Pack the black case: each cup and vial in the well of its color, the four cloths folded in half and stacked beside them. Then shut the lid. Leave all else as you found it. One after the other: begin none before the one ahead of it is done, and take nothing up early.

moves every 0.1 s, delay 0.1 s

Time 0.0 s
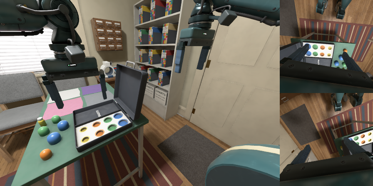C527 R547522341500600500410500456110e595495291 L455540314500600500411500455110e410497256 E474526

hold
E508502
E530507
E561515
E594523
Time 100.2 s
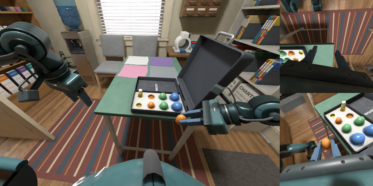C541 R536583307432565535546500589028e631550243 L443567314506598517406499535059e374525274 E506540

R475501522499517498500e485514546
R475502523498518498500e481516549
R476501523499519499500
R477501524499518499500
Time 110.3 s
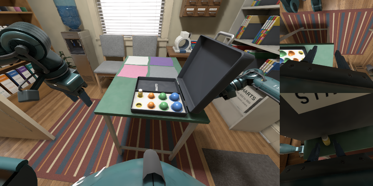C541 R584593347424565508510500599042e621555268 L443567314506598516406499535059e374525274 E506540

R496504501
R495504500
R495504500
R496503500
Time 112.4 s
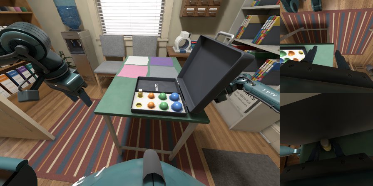C541 R577598348424564508510500599036e620558268 L443567314506598516406499535059e374525274 E506540

R500500500500500500497
hold
R500500500500500500497
hold
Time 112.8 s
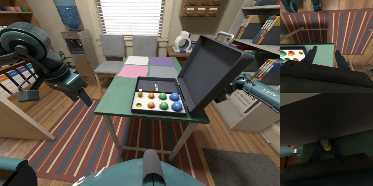C541 R577598348424564508510500599030e620558268 L443567314506598516406499535059e374525274 E506540

R500500500500500500497
hold
R500500500500500500497
hold
R500500500500500500497
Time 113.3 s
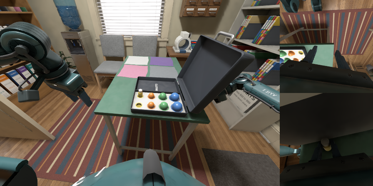C541 R577598348424564508510500599027e620558268 L443567314506598516406499535059e374525274 E506540

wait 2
R510497498
R520493496
R528484490
R529477483
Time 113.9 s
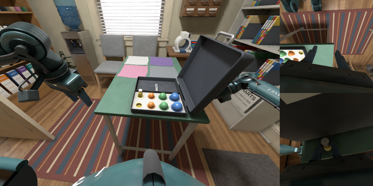C541 R584595346424564508510500599027e621556266 L443567314506598516406499535059e374525274 E506540

R523477475
R513482468
R503487460e518488460
R496491456500501500500e517486455
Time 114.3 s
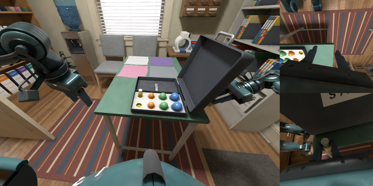C541 R590587333424564508510500599027e628551253 L443567314506598516406499535059e373525274 E506540

R493493454
R493494453499501500500
R494493454499501500500
R493493455500501500500
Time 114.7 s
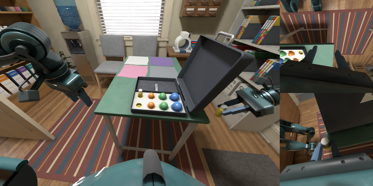C541 R588584313424565510513500599027e633545232 L443567314506598516406500535059e374525274 E506540

R491493457500501500500
R487494462500502500500
R476497478499504501500
R464499495499506501500
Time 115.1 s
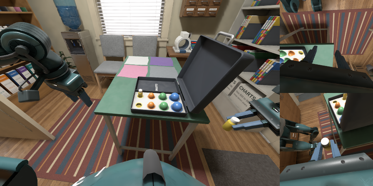C541 R581582298425564513517500599027e632537217 L443567314506598516406499535059e374525274 E506540

R456501505499507500500
R454501507500507500500
R454501507500508500500
R454500508500508500500
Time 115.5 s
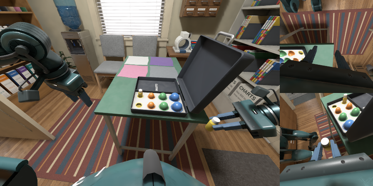C541 R562582300426565521527500596027e633539220 L443567314506598516406499535059e374525274 E506540

R454500508500508500500
R455501508500508500500
R456501509500509500500
R457501512499511500500e496516542
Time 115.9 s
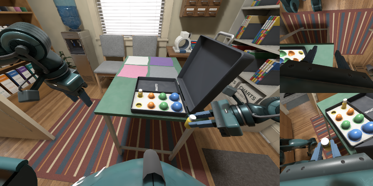C541 R542582304430565530538500592027e633546233 L443567314506598517406499535059e374525274 E506540

R459501517499514500500
R462500522500517500500
R464501523500518500500
R464500524500518500500
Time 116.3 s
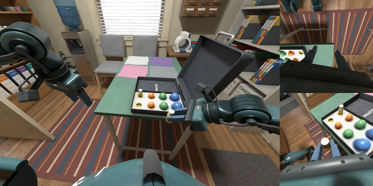C541 R525582312438565544558500582027e627554256 L443567314506598517406499535059e374525274 E506540

R465500525500519500500
R467500526500519500500
R471499527500518500500
R475499528500518500500
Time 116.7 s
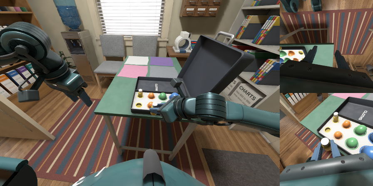C541 R510582323451565559577500564027e610562279 L443567314506598517406499535059e374525274 E506540

R478500528501518500500
R478500528501518500500
R479500529500518500500
R480501527500517500500
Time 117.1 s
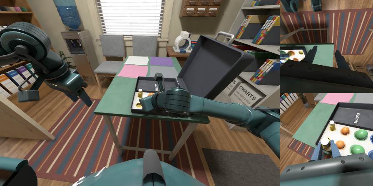C541 R501582336469564570591500541027e591566293 L443567314506598517406499535059e374525274 E506540

R485507522500513500500
R490514515500508500500e481503507
R496518509
R499517505500501500500
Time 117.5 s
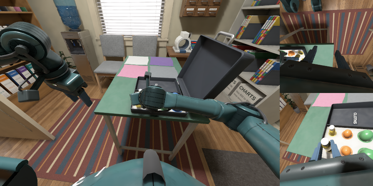C541 R496587343478564573596500528027e582567296 L443566314506598516406499535059e374525274 E506540

R501511502
R500504500
hold
hold
hold
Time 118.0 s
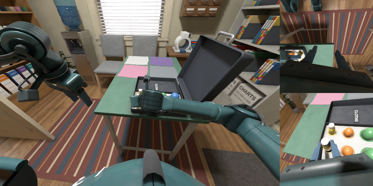C541 R496590343479565573596500528027e582568296 L443566314506598516406499535059e374525274 E506540

R500501500
R500502500
R500504500
R500505500
R500505500
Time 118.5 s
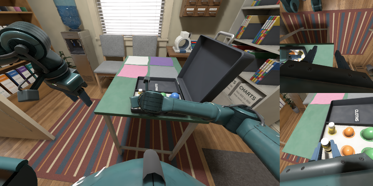C541 R496591343479564573596500528027e582569296 L443566314506598516406499535059e374525274 E506540

R500505500
R500505500
R500506500
R500505500
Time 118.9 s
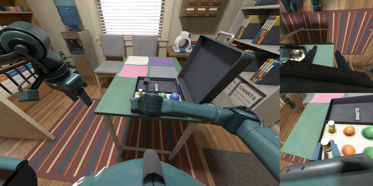C541 R496593343479564573596500528027e582570295 L443566314506598516406499535059e374525274 E506540

R499506500
R499504500
R499504500
R499503500
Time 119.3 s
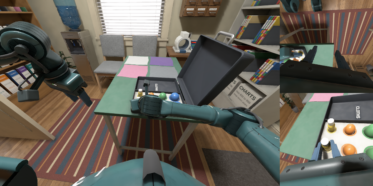C541 R496595343479565573596500528027e582571295 L443566314506598516406499535059e374525274 E506540

R499502500
hold
hold
R499501500500500500509
hold
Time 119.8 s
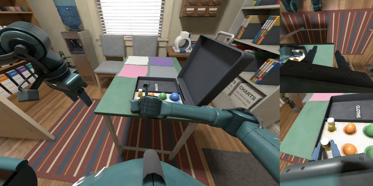C541 R496596343479565573596500528028e582572295 L443566314506598516406499535059e374525274 E506540

hold
R501500500
R501498500
R500488498
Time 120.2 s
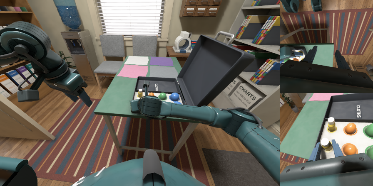C541 R496596343479565573596500528036e582572295 L443566314506598516406499535059e374525274 E506540

R500477495500499500508
R500473492498494499500
R501476490496489496500 L500500501500500500497
R502481489495483495500 L501500505500499500496
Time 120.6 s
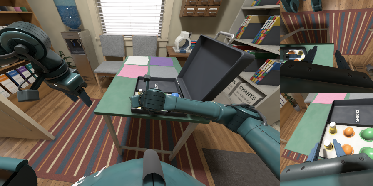C541 R496586340475567570593498535044e583566296 L443566314506598516406499535056e374525274 E506540

R503487489493480494500 L502500509500498500497
R503490489493479493500 L503500514500498500500
R503490488493479493500 L503500518499497500497
R504490488492479494500 L503500520499497500500
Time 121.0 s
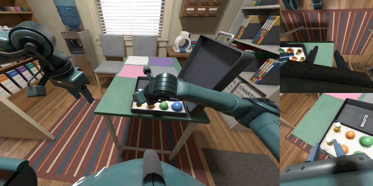C541 R497581335463576553578494562044e590559296 L444566320505599516405500532050e376524277 E506540

R504491488492479494500 L504500520500497500497
R504490488493479493500 L504500520500497500500
R505490488493478493500e504484501 L504500519500497500497
R506490488493478493500 L503500519500497500500
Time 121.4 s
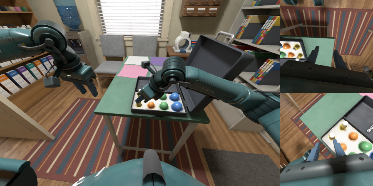C541 R499577330458585531554496584044e592553295 L446566329504599515404500528044e380522283 E506540

R506490488493479493500 L503500520500496500500
R504492488495479492500 L503500520500496500500e509494510
R503494488497479492500 L503500520500497500500
R503495489500479491500 L504500519500497500500
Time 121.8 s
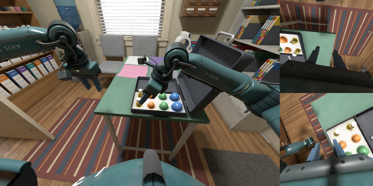C541 R501573325462592512526498597044e590548297 L447567337503599515403500523044e384520287 E506540

R503496489501479491500 L504500519500497500500
R503497489501478491500 L504500520500497500500
R503497490502478491500 L504500520500497500500
R503496490502479490500 L504500519500497500500
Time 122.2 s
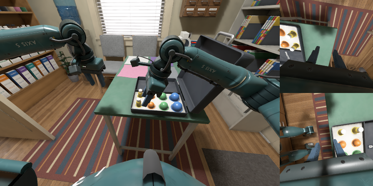C541 R503572321472596503493495600044e587544299 L449567346502599515402500518044e388520292 E506540

R503496490502479490500 L503500519499497500500
R503496490502479491500 L503500520499497500500
R503496490502479491500e491485503 L504500519500497500500
R504496491502479491500e493477502 L506500517500497500500e513496509
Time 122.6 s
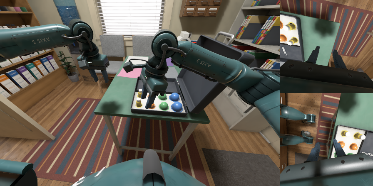C541 R504570316486599499462495592044e582539301 L450567354502599514401500514044e394519297 E506540

R503496491502479491500e494473500 L507500515500496500500
R502496492502479492500e492476500 L510500512500496500500
R500496492502478493500e492476499 L513501509500497500500
R497498495502478495500e491479499 L517501505500497500500
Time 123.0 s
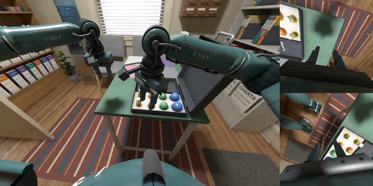C541 R505568313499600500434499575044e579528301 L455567359501599513400500509044e400518301 E506540

R494499497502478497500e491487500 L519501502500497500500
R491500498503477498500e490497502 L519501502499497500500
R490500498503477499500 L519501502499497500500
R491500498503477499500 L520501501499497500500
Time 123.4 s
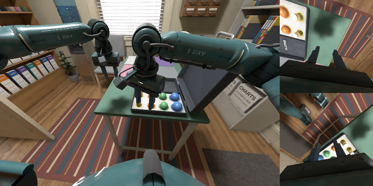C541 R501568312502600504413500549044e575525302 L463567360500599512400500504044e406517305 E506540

R490500498503477499500 L520501501500496500500
R486500499503477499500 L520501501500496499500
R481500501502477499500 L520501501499497499500
R476500505502479499500 L520501501499497500500
